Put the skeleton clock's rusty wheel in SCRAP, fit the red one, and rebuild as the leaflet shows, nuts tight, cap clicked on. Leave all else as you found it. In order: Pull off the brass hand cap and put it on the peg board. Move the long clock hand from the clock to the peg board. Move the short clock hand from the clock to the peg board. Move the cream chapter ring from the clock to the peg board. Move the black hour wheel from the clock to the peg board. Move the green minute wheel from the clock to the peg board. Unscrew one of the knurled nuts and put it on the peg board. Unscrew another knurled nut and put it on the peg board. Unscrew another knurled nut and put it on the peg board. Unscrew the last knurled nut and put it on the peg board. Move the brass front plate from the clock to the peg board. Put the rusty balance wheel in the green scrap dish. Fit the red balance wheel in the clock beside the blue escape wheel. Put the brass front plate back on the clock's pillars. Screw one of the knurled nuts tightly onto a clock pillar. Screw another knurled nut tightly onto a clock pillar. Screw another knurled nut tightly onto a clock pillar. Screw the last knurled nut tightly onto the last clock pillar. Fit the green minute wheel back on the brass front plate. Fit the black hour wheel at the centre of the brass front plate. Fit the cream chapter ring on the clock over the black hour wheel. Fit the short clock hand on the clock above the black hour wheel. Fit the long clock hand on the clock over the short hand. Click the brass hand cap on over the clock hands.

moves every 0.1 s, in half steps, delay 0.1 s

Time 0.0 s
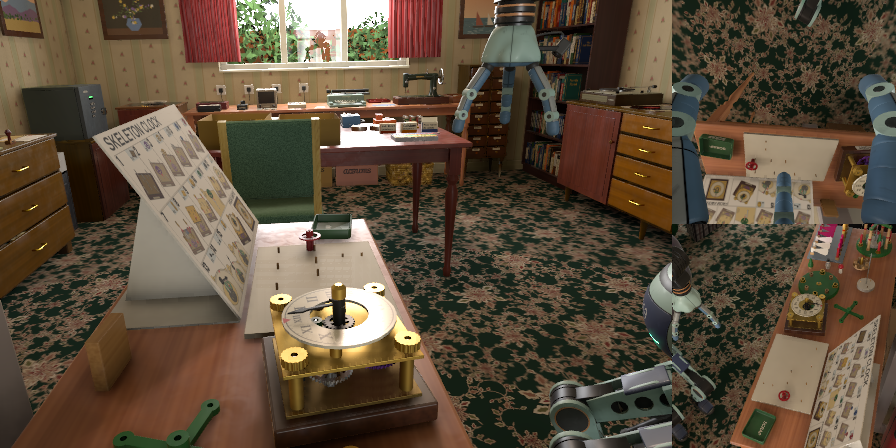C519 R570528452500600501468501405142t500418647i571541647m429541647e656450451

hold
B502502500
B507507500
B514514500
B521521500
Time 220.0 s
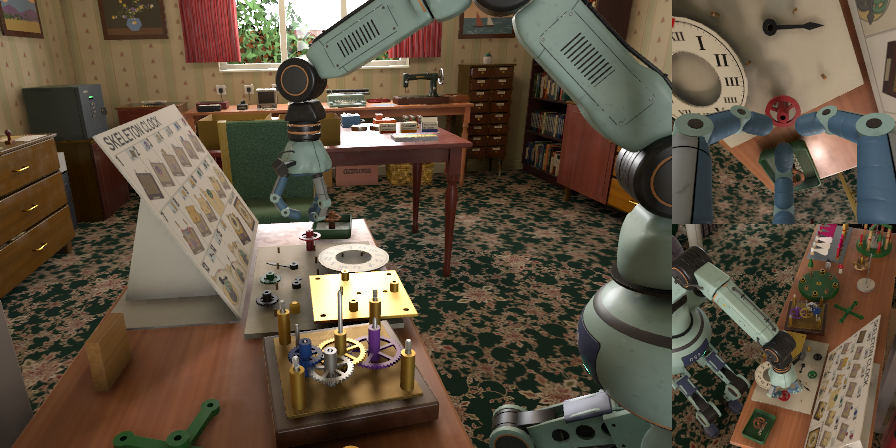C519 R485572464500600500442500581025t500480633i517510632m482510633e563474443

R503532501
R503542501
R501538502
R500526500
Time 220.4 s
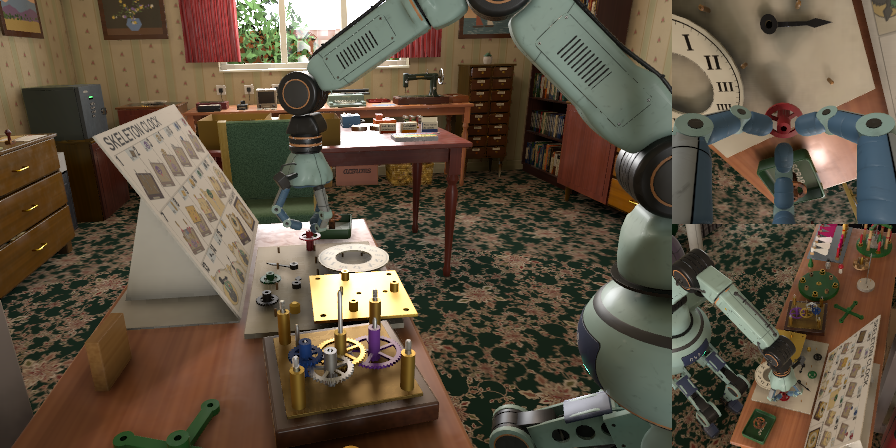C519 R486579464500600500442500581025t500480633i517510632m482510633e561476443

R500512500
hold
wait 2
Rt500505500i496498501m505497500
hold
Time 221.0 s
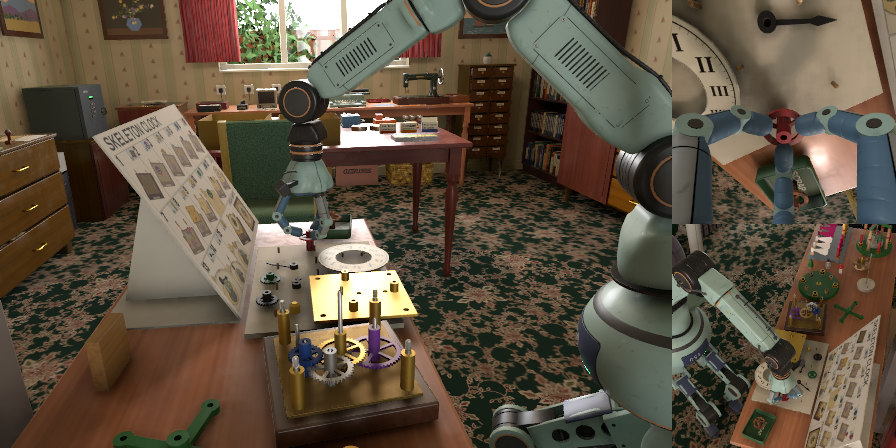C519 R486581464500600500442500581025t500480633i517510632m482510633e560477444

Rt500504500i496498500m505497500
Rt500504500i495497500m505497500
Rt500504500i495497500m505497500
Rt500504500i495497500m505497500
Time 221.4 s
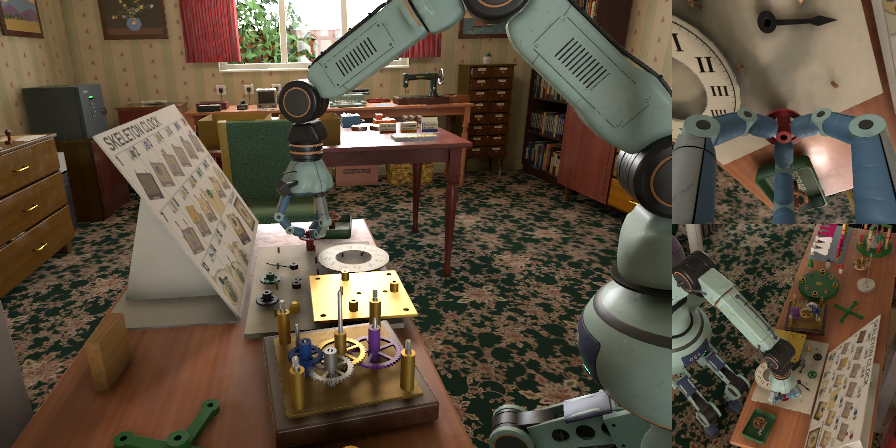C519 R486581464500600500442500581013t500485633i513507633m488507633e560477444

Rt500501499i497499498m503499498
Rt500504496i494497494m507496494
Rt500507494i490494491m510494491
Ri489494492m511494491
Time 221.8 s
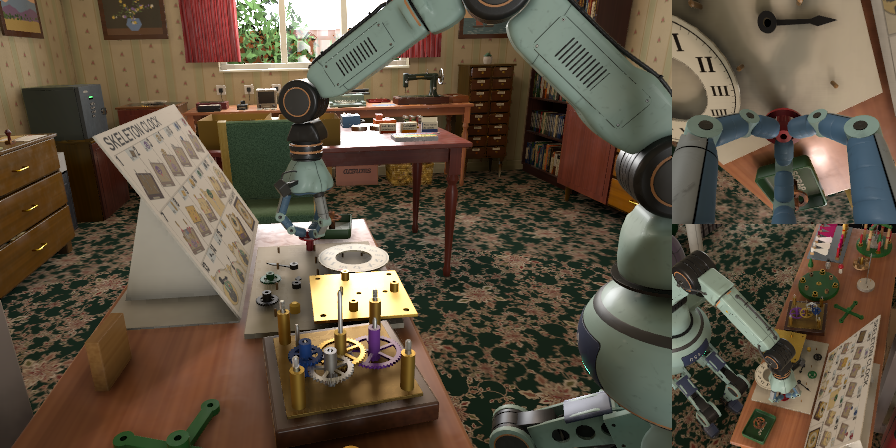C519 R486581464500600500442500581009t500487633i511506633m489506633e560477444

Ri490495493
hold
hold
R500482500
R500464500
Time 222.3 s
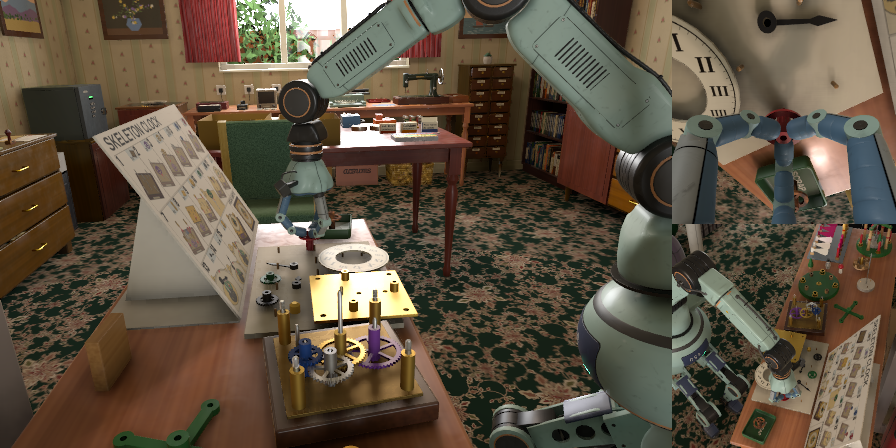C519 R486582464500600500442500581008t500488632i511506632m490506632e560477444

R500448500500498500500
R500438500500496500500
R501424497500494500500
R500412491500494500500
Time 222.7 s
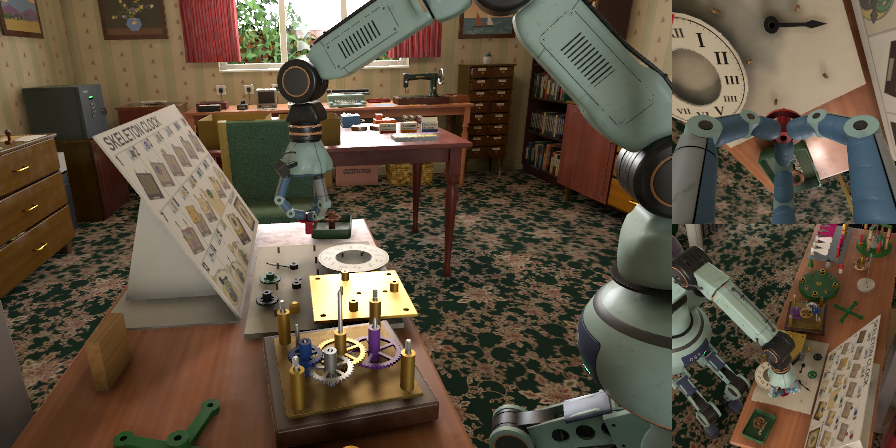C519 R486571464500600500440500580008t500488632i511506632m490506632e563473443

R500414470500494500500
R502426447500492500500
R502454422500492500500
R503478403499492498500
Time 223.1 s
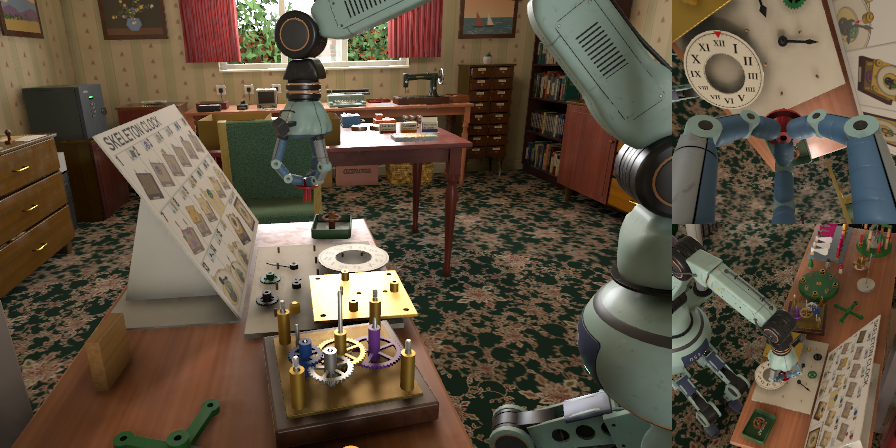C519 R486553458499600500436500577008t500488632i511506632m490506632e569468439

R504492396499492498500
R503498394500492500500
R504500392500492500500
R502500393500492500500
